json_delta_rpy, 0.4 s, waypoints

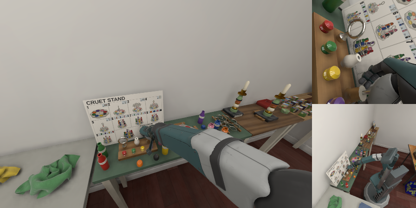R 368 446 47, 34 -1 -94, 21 97 7, 40, tips 15 19 124, 24 74 125, 7 74 125. Base. Camera 19 214 570, 74 38 -55, 46 -89 0

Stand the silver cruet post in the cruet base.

{"arm": {"rotation": {"roll": -0.1, "pitch": 0.3, "yaw": 0.2}, "grip": 0.31, "thumb": {"thumb_x": 0.0, "thumb_y": 6.0, "thumb_z": 0.0}, "index": {"index_x": 0.0, "index_y": -5.0, "index_z": 0.0}, "middle": {"middle_x": 0.0, "middle_y": -5.0, "middle_z": 0.0}}}
